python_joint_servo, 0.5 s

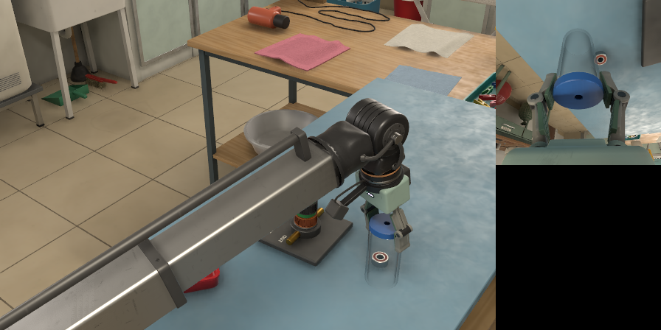R joints 18 104 247 247 0 -92 0, 975 -304 128, 20 -6 -98, 31 95 0, 58. Torso joints 449. Base. Camera 219 -646 788, 64 55 -54, 63 -77 -4
arm.servo_j([0.318, 1.816, 0.247, 0.247, 0.000, -1.606, -0.002])
arm.gripper.move(0.058)
torso.move(0.449)
base.move(0.000, 0.000, 0.000)

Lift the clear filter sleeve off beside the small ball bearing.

arm.servo_j([0.318, 1.803, 0.245, 0.245, 0.001, -1.593, -0.003])
arm.gripper.move(0.049)
